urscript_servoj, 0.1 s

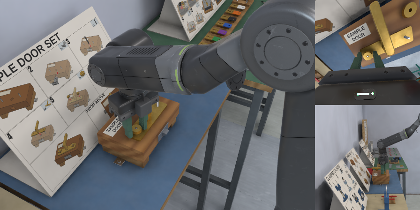R joints -33 29 84 0 68 -168, 496 203 92, 0 0 -100, 35 -94 0, 33. Torso joints 378. Base. Camera -51 343 688, 69 -25 -68, -34 -94 0
servoj([-0.5700, 0.5008, 1.4616, 0.0036, 1.1794, -2.9317])
rq_move(177)
set_torso([0.378])
set_base([0.000, 0.000, 0.0000])

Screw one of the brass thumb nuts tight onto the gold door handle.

rq_move(254)
